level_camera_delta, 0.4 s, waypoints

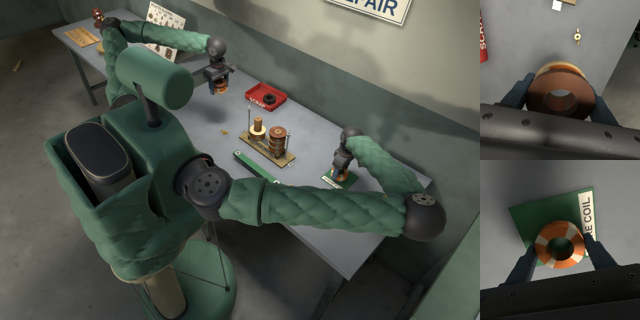R 431 1055 896, 0 100 0, -73 0 -69, 72. L -108 870 1269, 0 100 0, -73 0 -68, 77. Base. Camera 1092, -1 74 68, 100 1 0

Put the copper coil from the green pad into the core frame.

R465371524500500500490 L499498499500500500490 B500500500
